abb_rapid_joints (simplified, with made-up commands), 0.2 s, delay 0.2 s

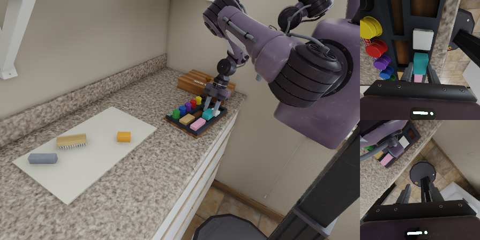R joints 151 31 -110 143 -54 41 -131, 268 -81 291, 0 0 -100, -39 -92 0, 48. L joints 102 -12 -125 79 -72 21 99, 428 -12 66, -5 29 -96, -98 -19 0, 35. Torso joints 867. Base. Camera -37 670 577, 56 -59 -59, -65 -75 13
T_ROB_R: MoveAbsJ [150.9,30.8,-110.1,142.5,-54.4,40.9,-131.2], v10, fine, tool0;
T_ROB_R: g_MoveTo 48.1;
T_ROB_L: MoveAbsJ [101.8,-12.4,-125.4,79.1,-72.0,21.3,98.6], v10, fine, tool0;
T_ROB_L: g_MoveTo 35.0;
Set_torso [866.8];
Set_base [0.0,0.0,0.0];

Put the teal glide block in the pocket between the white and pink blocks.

T_ROB_L: MoveAbsJ [101.5,-12.6,-125.6,78.7,-71.8,21.1,98.5], v10, fine, tool0;
T_ROB_L: g_MoveTo 1.0;
